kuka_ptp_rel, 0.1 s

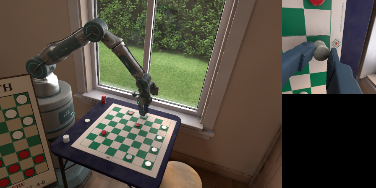R joints -11 50 91 21 35 14, 645 169 757, 7 22 -97, 34 91 23, 29. Torso joints 104. Base. Camera 856 -853 1484, -21 84 -50, 96 28 7

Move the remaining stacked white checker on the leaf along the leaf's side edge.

PTP_REL {A1 -0.19, A2 0.27, A3 -1.04, A4 -1.53, A5 0.42, A6 1.50}
GRIP(19.2)
